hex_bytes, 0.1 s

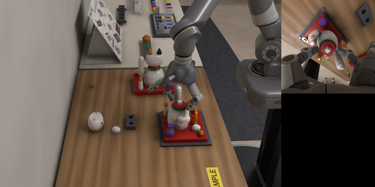R 143 781 1144, -1 100 2, -72 -2 69, 56, tips 0 -41 164, 30 124 157, 0 39 167, -30 125 157. Base. Camera 904, 0 54 84, 100 0 0

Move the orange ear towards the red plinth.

8008017AE800800800A0C800800800800800800800800800800800800800800800
